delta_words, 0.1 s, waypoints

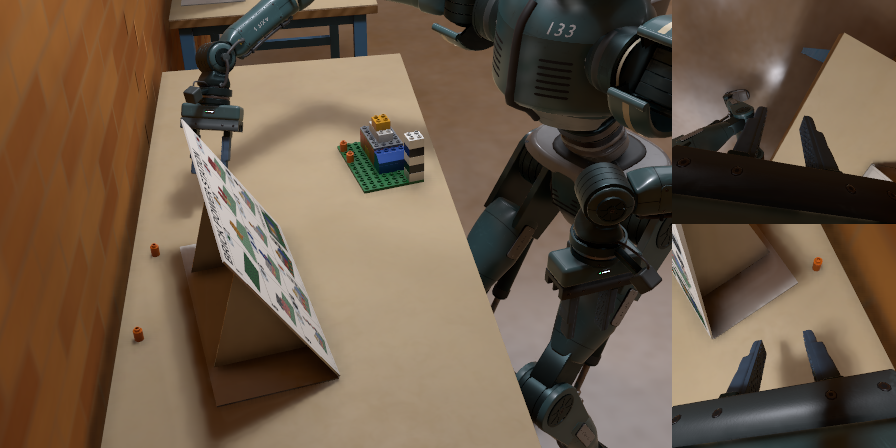R -279 874 1438, -10 85 -52, -99 -5 11, 44. L 299 810 896, 0 100 0, -96 0 -28, 39. Base. Camera 977, -3 58 82, 100 4 0

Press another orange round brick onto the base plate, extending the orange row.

R left 47 near 15 tipnear 2 cw 6 L right 0 tipaway 0 B500500500
